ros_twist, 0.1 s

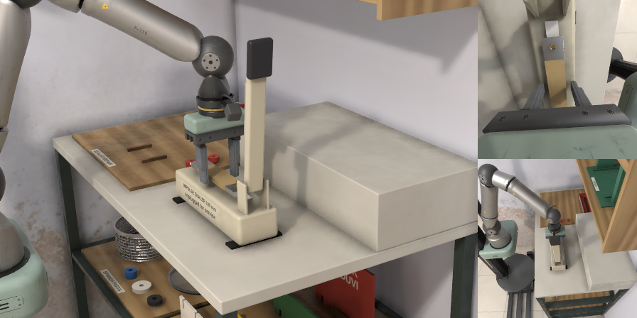R 463 -167 87, 0 0 -100, -100 -2 0, 53. Base. Camera -122 -1436 645, 41 84 -36, 89 -46 -4

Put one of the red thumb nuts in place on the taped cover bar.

twist: {linear: {x: -0.001, y: 0.000, z: 0.040}, angular: {x: 0.00, y: 0.00, z: 0.00}}
gripper: {position: 0.053}
cmd_vel: {linear: {x: 0.000, y: 0.000}, angular: {z: 0.00}}
